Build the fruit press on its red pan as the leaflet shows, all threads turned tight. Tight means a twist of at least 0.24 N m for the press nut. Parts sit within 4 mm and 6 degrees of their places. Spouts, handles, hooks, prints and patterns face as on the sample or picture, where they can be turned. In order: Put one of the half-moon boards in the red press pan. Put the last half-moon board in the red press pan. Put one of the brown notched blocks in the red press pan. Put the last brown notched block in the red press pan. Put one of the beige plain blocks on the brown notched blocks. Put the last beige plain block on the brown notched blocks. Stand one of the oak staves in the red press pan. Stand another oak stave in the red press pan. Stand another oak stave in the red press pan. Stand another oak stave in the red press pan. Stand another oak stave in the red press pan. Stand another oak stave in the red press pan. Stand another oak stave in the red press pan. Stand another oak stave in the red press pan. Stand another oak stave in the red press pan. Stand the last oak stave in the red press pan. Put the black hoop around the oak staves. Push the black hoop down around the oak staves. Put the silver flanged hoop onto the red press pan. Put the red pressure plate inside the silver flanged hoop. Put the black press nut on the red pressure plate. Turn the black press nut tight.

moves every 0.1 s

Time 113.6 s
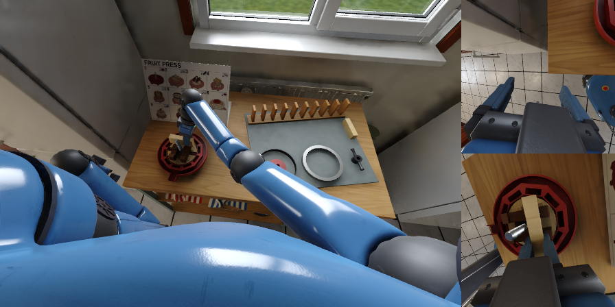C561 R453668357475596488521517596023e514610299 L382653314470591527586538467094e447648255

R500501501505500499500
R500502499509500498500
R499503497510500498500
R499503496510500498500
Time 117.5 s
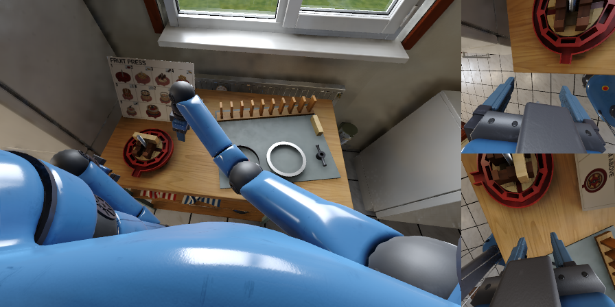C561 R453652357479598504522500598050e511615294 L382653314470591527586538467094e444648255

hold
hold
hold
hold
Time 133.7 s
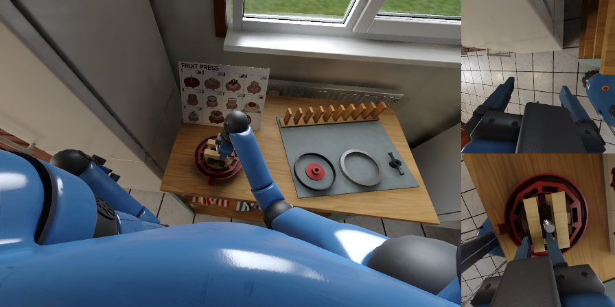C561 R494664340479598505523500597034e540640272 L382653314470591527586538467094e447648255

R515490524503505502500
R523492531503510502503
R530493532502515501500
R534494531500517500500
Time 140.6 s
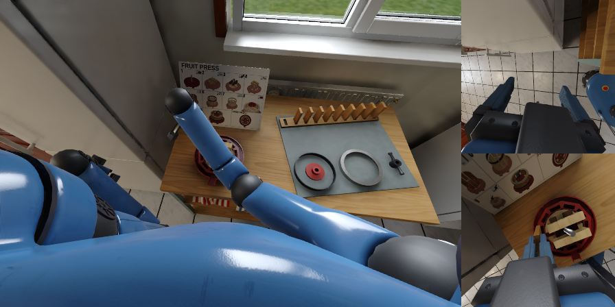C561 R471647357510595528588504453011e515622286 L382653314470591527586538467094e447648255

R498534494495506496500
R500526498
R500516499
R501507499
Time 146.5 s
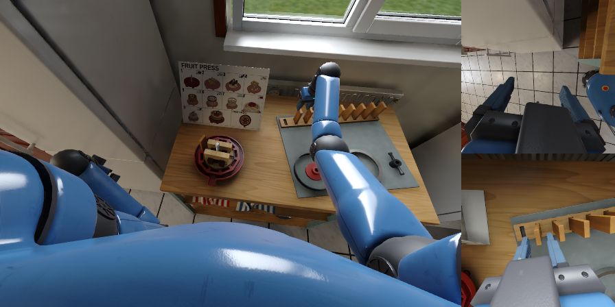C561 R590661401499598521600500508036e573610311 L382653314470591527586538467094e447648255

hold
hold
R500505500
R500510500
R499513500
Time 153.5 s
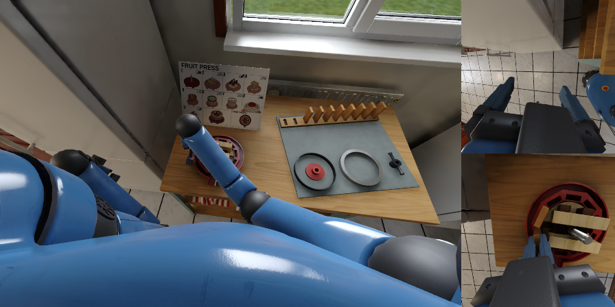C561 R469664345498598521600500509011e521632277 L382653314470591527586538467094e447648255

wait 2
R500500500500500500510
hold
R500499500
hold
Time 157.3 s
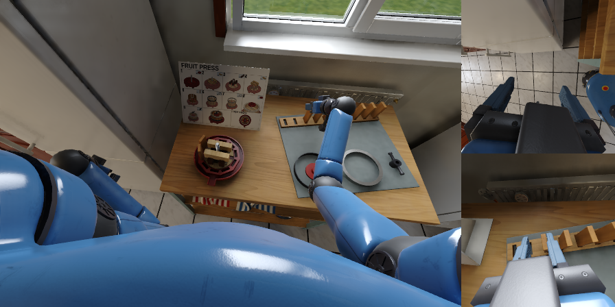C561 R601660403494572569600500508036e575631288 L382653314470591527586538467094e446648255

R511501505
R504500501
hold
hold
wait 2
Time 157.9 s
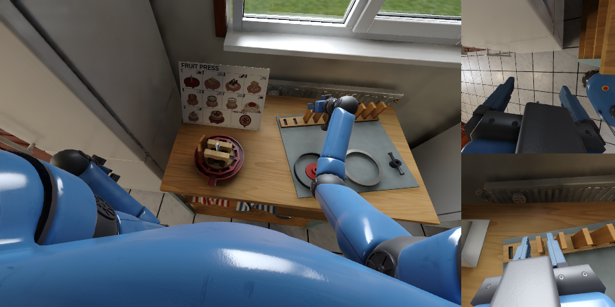C561 R603660403495572569600500508036e577630289 L382653314470591527586538467094e447648255

R499504501
R499509501
R499514500
R499516500
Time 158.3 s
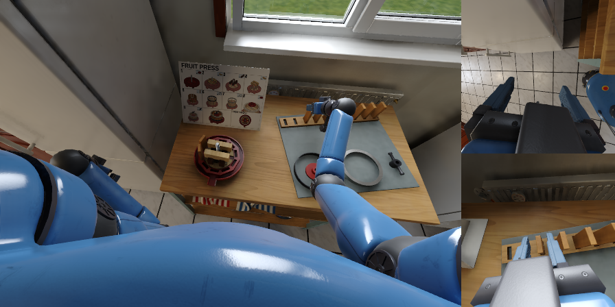C561 R603664404495572569600500508036e577630289 L382653314470591527586538467094e447648255

R500513500
R500509500
R500505500
hold
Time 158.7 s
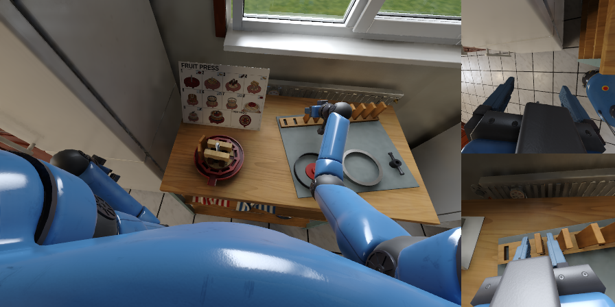C561 R603669404495572569600500508036e577630289 L382653314470591527586538467094e447648255

hold
R500499499500499500464
hold
hold
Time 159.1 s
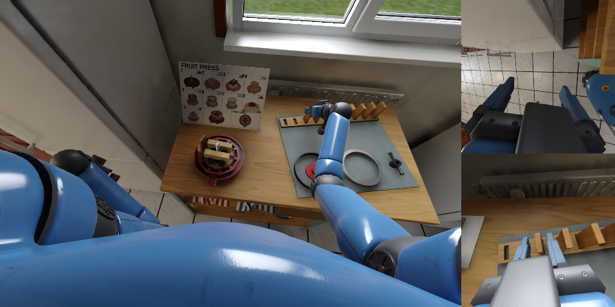C561 R603669404494572569600500509036e577630289 L382653314470591527586538467094e447648255

R500500500
hold
hold
hold
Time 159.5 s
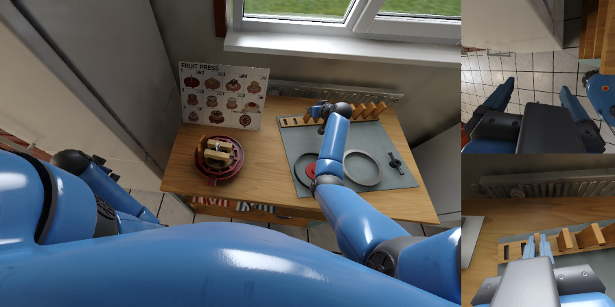C561 R603669404494572569600500509011e577630289 L382653314470591527586538467094e447648255

hold
R500498500
R500492500
R499483499
R494476496
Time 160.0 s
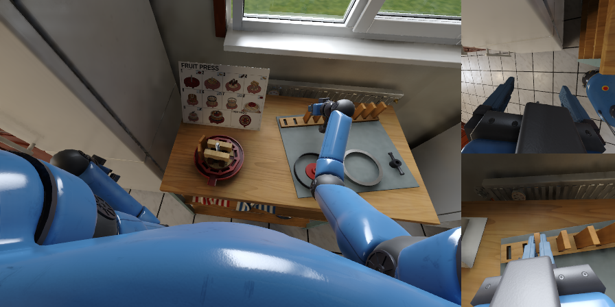C561 R602664403494572569600500509011e577630289 L382653314470591527586538467094e447648255

R486472492501498500500
R474472484501493500500
R463473477501490500500
R456477472501488501500
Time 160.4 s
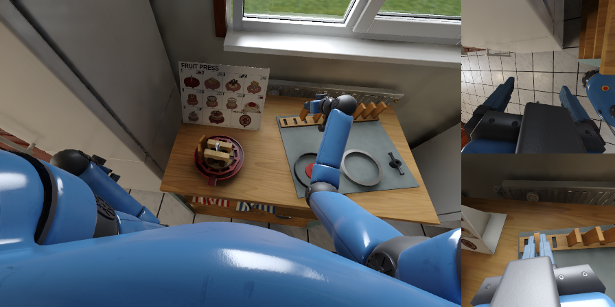C561 R589652395487571569598499519011e573634284 L382653314470591527586538467094e447648255

R454481471501487501500
R453484471501487501500
R452486470501487501500
R453487469501486501500
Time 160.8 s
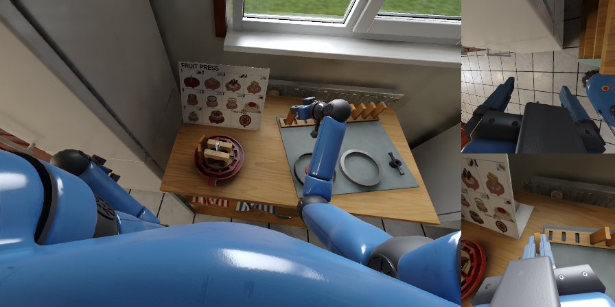C561 R569645382473570567593500538011e567640276 L382653314470591527586538467094e447648255

R453487469501486501500
R452488469501487501500
R452489469501487501500
R452490469501487501500
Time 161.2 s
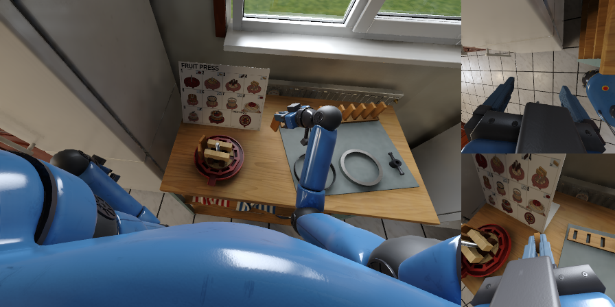C561 R548639369460568561584499555011e562643268 L382653314470591527586538467094e447648255

R452491469501487502500
R452492469501489501500
R452493469501492501500
R452493470
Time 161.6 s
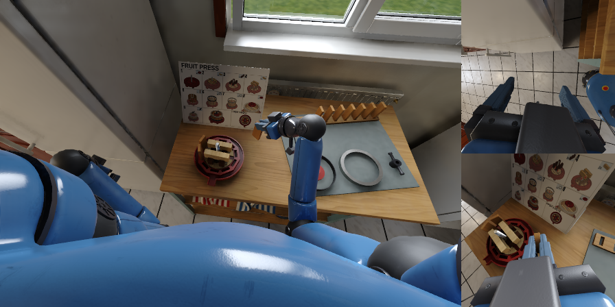C561 R527636355451567556575499566011e557646260 L382653314470591527586538467094e447648255

R453494471
R453496472
R452498472
R452499474
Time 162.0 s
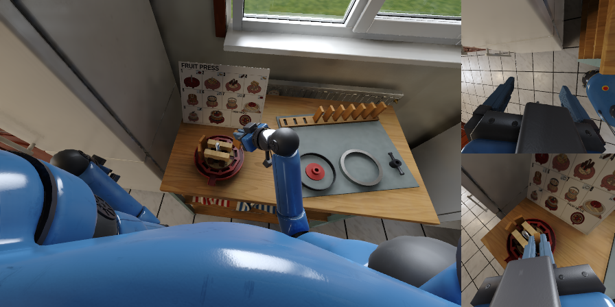C561 R506635343451567556575499566011e553647252 L382653314470591527586538467094e447648255

R452501475
R451505477
R451510480
R454519487
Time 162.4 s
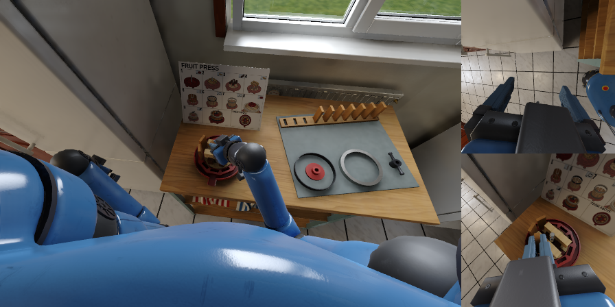C561 R484638334451567556575500566011e550647249 L382653314470591527586538467094e447648255

R459528494
R472535500
R485537504
R495530504
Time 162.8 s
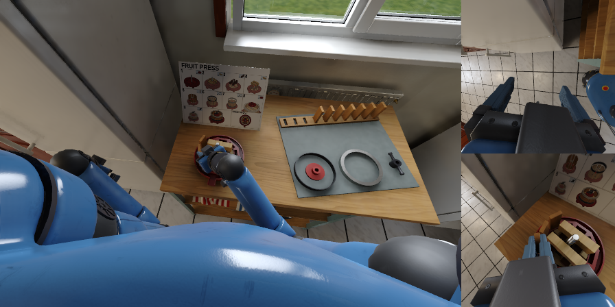C561 R473653334451567556575500566011e550648247 L382653314470591527586538467094e447648255

R500520501
R501509500
hold
hold
hold
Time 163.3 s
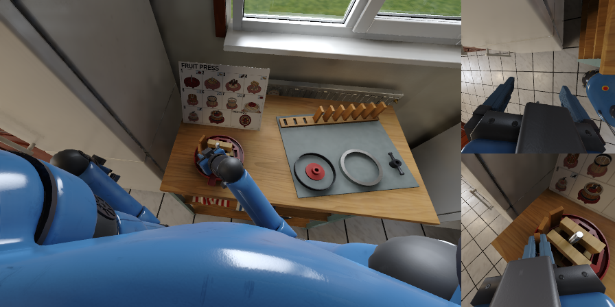C561 R473657334451567556575500566011e551648245 L382653314470591527586538467094e447648255

hold
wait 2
R501503500
R501505499
R501505498
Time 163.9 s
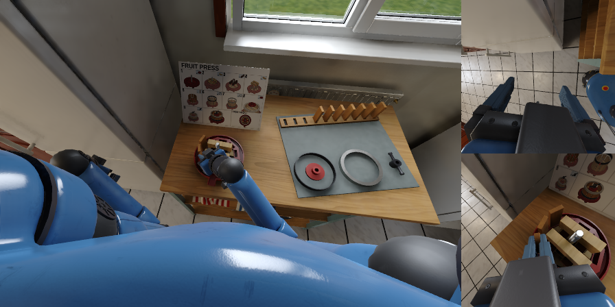C561 R473658334451567556575500566011e551648245 L382653314470591527586538467094e447648255

R501505499
R500507501498499498500
R498509503497499497500
R497509503497500497500
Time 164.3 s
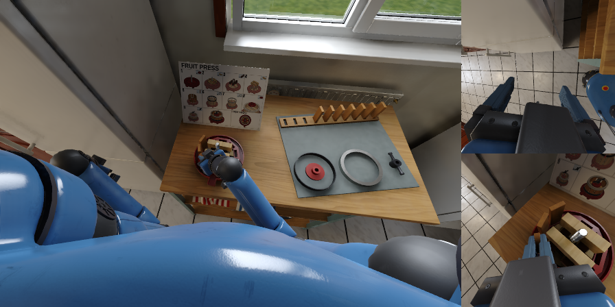C561 R473661334452570553574500567011e551648246 L382653314470591527586538467094e447648255

R498507502498500498500
R499504501499500499500
hold
R500501500
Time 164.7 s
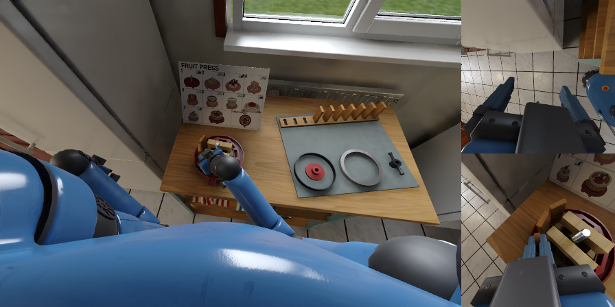C561 R473663335453571552575500567011e549648247 L382653314470591527586538467094e447648255

hold
R500500500
hold
R500500500500500500510
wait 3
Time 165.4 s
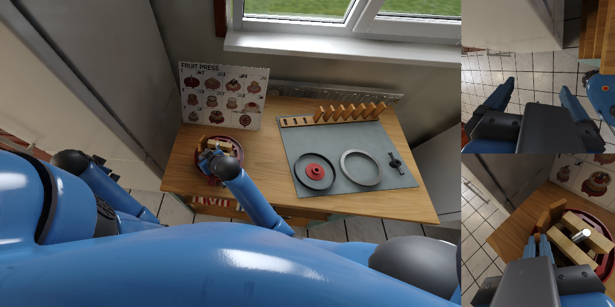C561 R473663335453571552575500567015e550648247 L382653314470591527586538467094e447648255

hold
hold
R500498500
R500492500
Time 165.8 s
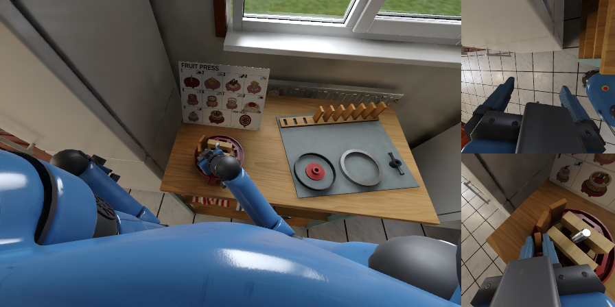C561 R473663335453571552575500567021e549648247 L382653314470591527586538467094e447648255

R501484500
R504478502
R509475504500501500515
R523477511500502500500
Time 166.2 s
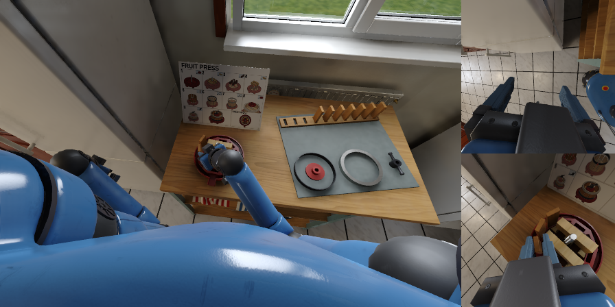C561 R476653336454571553575500566021e548647249 L382653314470591527586538467094e447648255

R538481518500503500500
R546486522500506500500
R549492524500508500500
R549496524500508500500
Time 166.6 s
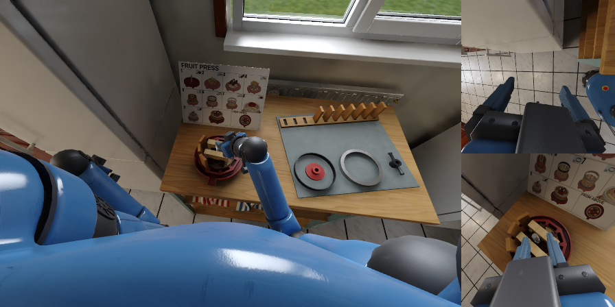C561 R496648346458571557581500559036e550647251 L382653314470591527586538467094e447648255

R549498524500508499500
R549501524500508499500
R550502525500508500500
R550503525500509500500
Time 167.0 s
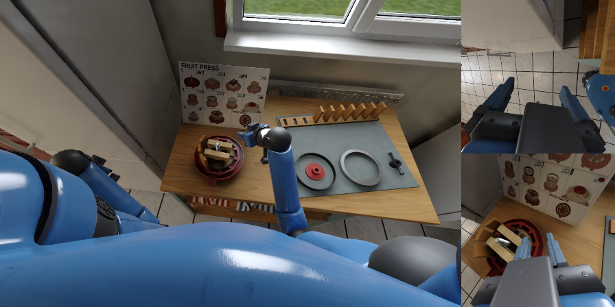C561 R519648357465571561587500549036e553647253 L382653314470591527586538467094e447648255

R550504524500509500500
R549505524500508499500
R549506525500508499500
R549506525500508500500
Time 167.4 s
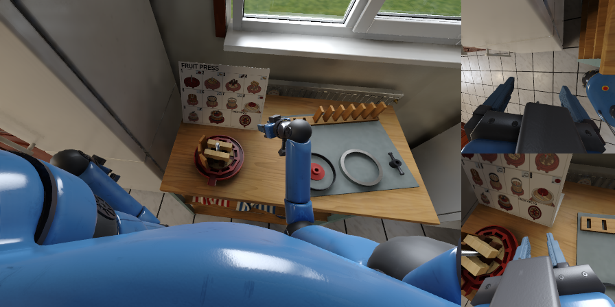C561 R541651367473572564593500538036e556646258 L382653314470591527586538467094e447648255

R548506524500508500500
R549507524500509499500
R549507524500509499500
R549507524500508500500
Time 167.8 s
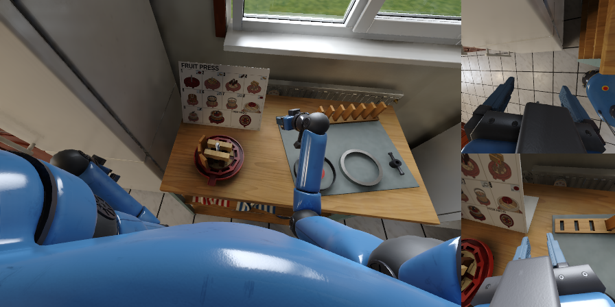C561 R562654378482572567597500526036e561644265 L382653314470591527586538467094e447648255

R548508524500508500500
R548508525500508499500
R548507525500508499500
R549506524500508500500
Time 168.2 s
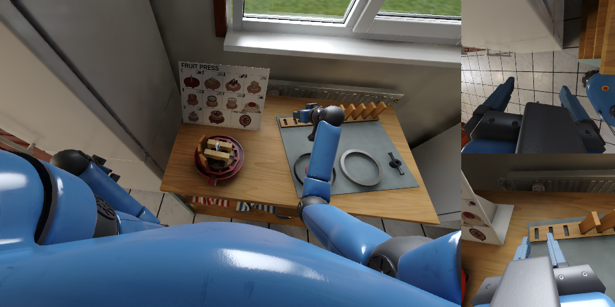C561 R584657389490572569599500514036e567640275 L382653314470591527586538467094e447648255

R548506524500507500500
R548505524
R547504524500502499500
R544503522
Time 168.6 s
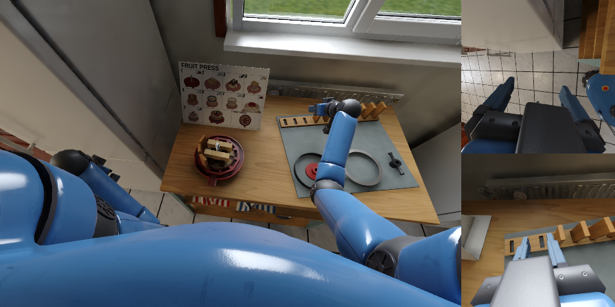C561 R605660400494572569600500509036e576633286 L382653314470591527586538467094e447648255

R539503519
R528502513
R516500507
R507500503
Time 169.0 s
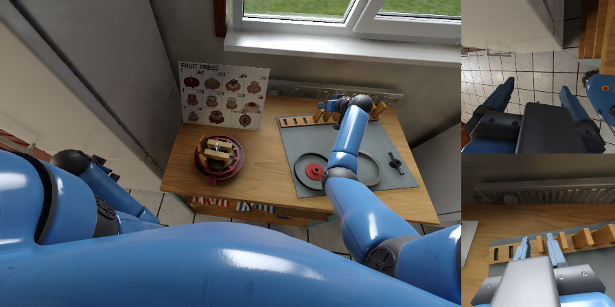C561 R617661405494572569600500509036e584625293 L382653314470591527586538467094e446648255

hold
hold
hold
hold
R499504500
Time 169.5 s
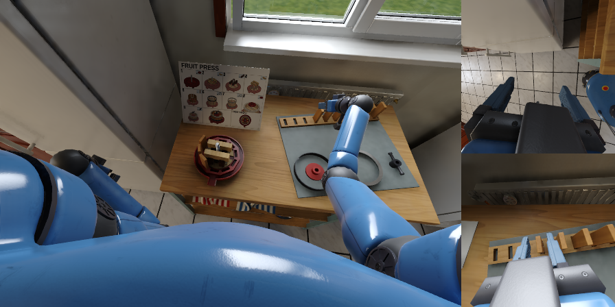C561 R617661405494572569600500509036e584625293 L382653314470591527586538467094e447648255

R499508500
R499513500
R499515500
R499513500
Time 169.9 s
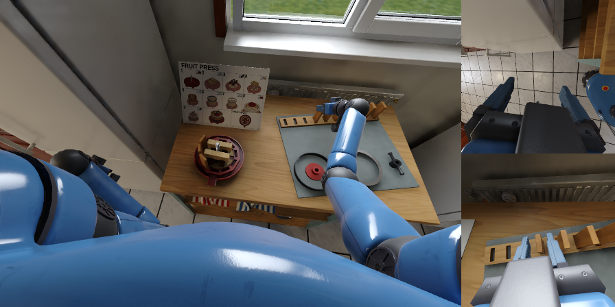C561 R616666405494572569600500509036e584625293 L382653314470591527586538467094e447648255

R499509500501500501500
R499504500
R500501500500500500500
hold
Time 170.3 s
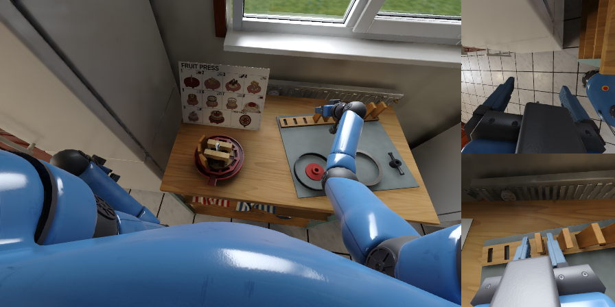C561 R616669405494572569600500509036e584625293 L382653314470591527586538467094e447648255

R500500500500500500464
hold
hold
hold
hold
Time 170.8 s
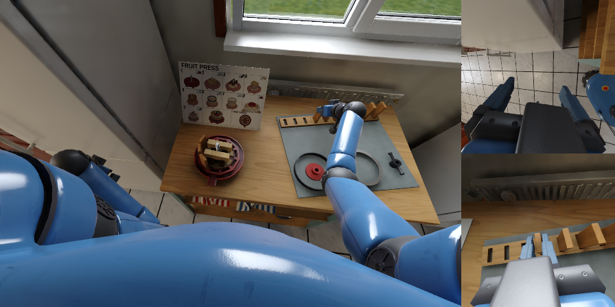C561 R616669405494572569600500509012e584625293 L382653314470591527586538467094e447648255

hold
hold
hold
R500495500
R500487500
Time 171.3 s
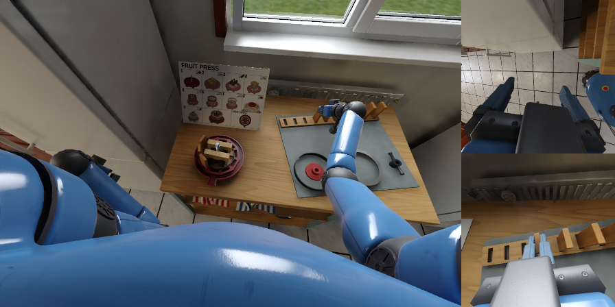C561 R616668405494572569600500509011e584625293 L382653314470591527586538467094e447648255

R497479499
R492471497500499500500
R482467495500495500500
R468468492500489500500
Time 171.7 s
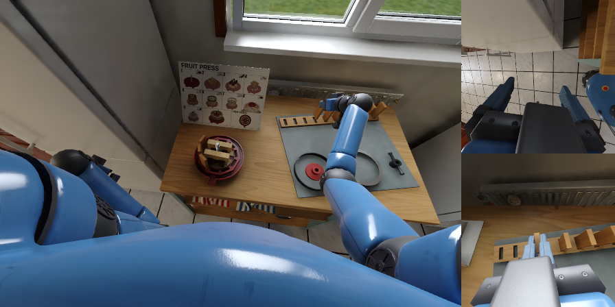C561 R612656404492572569599500512011e583626292 L382653314470591527586538467094e447648255

R458473489501484500500
R455478488501482500500
R455483488500481501500
R454486488500481501500
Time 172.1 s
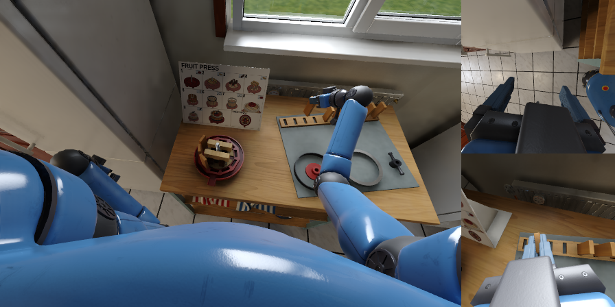C561 R593646399474571565593500537011e579629290 L382653314470591527586538467094e447648255

R454488487501481501500
R453489487501480501500
R453490487501480501500
R453491487500481501500
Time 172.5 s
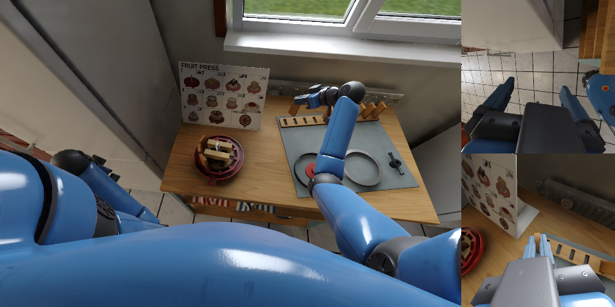C561 R573641393456570556578500562011e574630290 L382653314470591527586538467094e447648255

R454492487500481501500
R454492487501481501500
R454493486501481501500
R454495486500481500500
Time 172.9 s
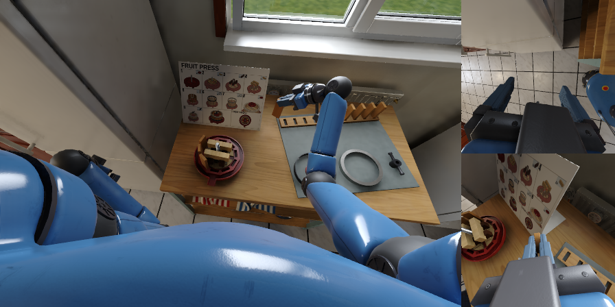C561 R552638387441569542558500582011e570630292 L382653314470591527586538467094e447648255

R454496486500481500500
R454496486500481501500
R455497486500481501500
R455498486500481501500
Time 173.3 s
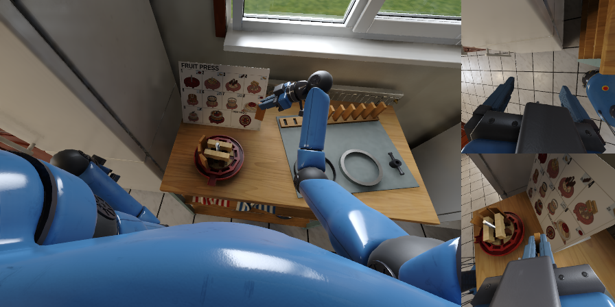C561 R532637381431569523531500595011e563628295 L382653314470591527586538467094e447648255

R456499486500481501500
R456500486500482501500
R456502486500482501500
R456504485500481501500
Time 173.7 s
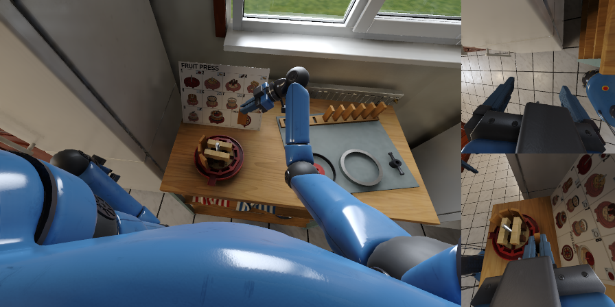C561 R512637375427568502503500600011e556625299 L382653314470591527586538467094e447648255

R457506486500481501500
R457508486500482501500
R458512486500482500500
R458517487500483500500
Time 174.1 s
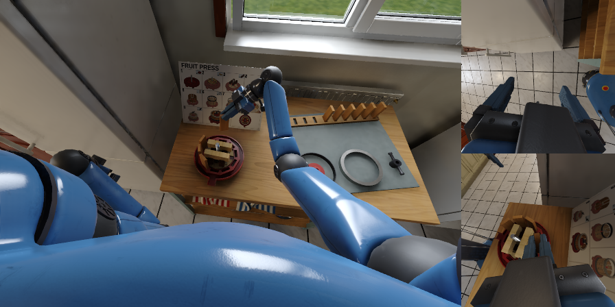C561 R492641369428567481474500597011e546620303 L382653314470591527586538467094e447648255

R464524489500486501500
R474531492500491501500
R486529495500496500500
R496521498
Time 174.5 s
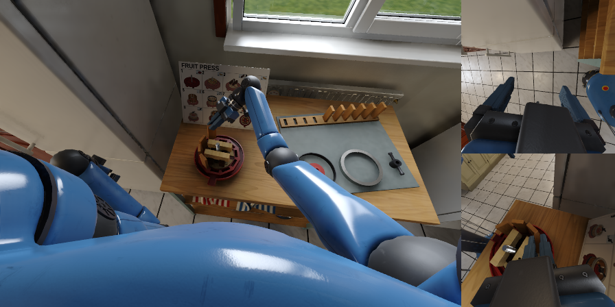C561 R480653365432566470460500592011e540617305 L382653314470591527587538467094e447648255

R500512500
R501505500
hold
hold
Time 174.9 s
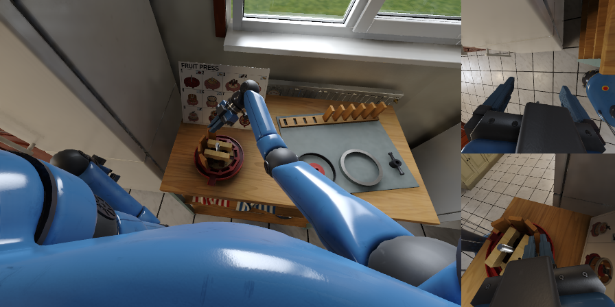C561 R480656365432567470460500592011e540617305 L382653314470591527586538467094e447648255

hold
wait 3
R500502500
R501504499500500501500
R501505500
